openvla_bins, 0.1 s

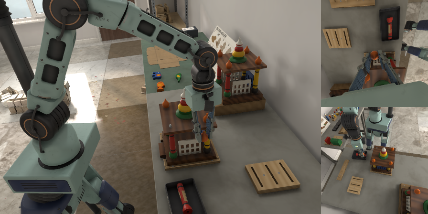R 145 90 822, 11 83 55, -94 26 -20, 27. Base. Camera 765, -10 -83 -55

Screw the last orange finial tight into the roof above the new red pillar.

114 121 134 124 94 106 32 128 128 128
